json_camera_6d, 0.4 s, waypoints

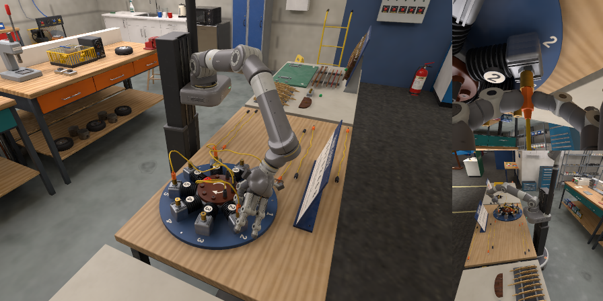R 45 205 932, -50 80 34, 21 50 -84, 8, tips 0 -17 157, 30 106 171, 0 14 161, -30 95 176. Base. Camera 1644, 0 -83 -56
{"arm": {"position": [0.045, 0.205, 0.932], "rotation": [0.842, 0.348, 0.413, 0.208, 0.496, -0.843], "gripper": 0.008, "thumb": [0.000, -0.017, 0.157], "index": [0.030, 0.106, 0.171], "middle": [0.000, 0.014, 0.161], "ring": [-0.030, 0.095, 0.176]}, "base": [0.000, 0.000, 0.000]}

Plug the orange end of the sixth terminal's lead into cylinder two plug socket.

{"arm": {"position": [0.045, 0.205, 0.933], "rotation": [0.841, 0.348, 0.413, 0.209, 0.495, -0.843], "gripper": 0.021, "thumb": [0.000, -0.027, 0.158], "index": [0.030, 0.110, 0.169], "middle": [0.000, 0.024, 0.160], "ring": [-0.030, 0.101, 0.172]}, "base": [0.000, 0.000, 0.000]}
